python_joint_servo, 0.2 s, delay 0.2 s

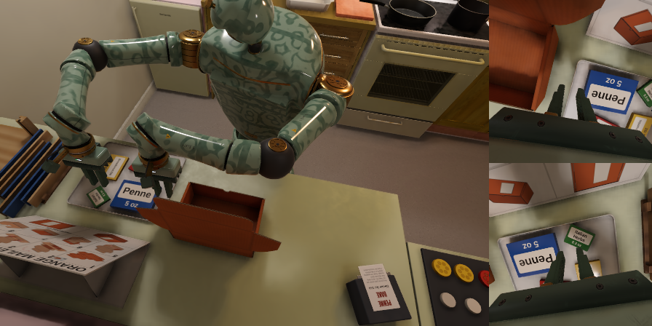R joints 121 48 -94 92 120 -96 56, 655 -255 74, 19 9 -98, 30 -95 -2, 23. L joints 119 -4 -89 75 122 -115 134, 592 -69 78, 19 8 -98, 31 -95 -1, 23. Torso joints 97. Base. Camera 789 273 711, -52 -24 -82, -47 88 4
right.servo_j([2.112, 0.833, -1.642, 1.608, 2.102, -1.681, 0.981])
right.gripper.move(0.023)
left.servo_j([2.075, -0.066, -1.553, 1.301, 2.136, -2.015, 2.345])
left.gripper.move(0.023)
torso.move(0.097)
base.move(0.000, 0.000, 0.000)

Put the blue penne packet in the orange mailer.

right.servo_j([2.088, 0.835, -1.644, 1.611, 2.074, -1.660, 0.975])
left.servo_j([2.042, -0.067, -1.563, 1.306, 2.089, -1.986, 2.336])
